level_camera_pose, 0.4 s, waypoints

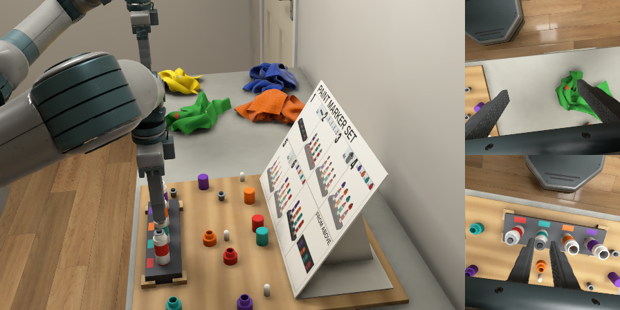R -174 622 857, 0 100 -1, -14 1 99, 28. L -254 503 1347, 0 100 0, -16 0 99, 128. Camera 746, -2 50 86, 100 4 0
R456656464500600499486501599028 L436626587500600500484500599128

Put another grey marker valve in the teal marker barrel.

R457652466500600500487500599028
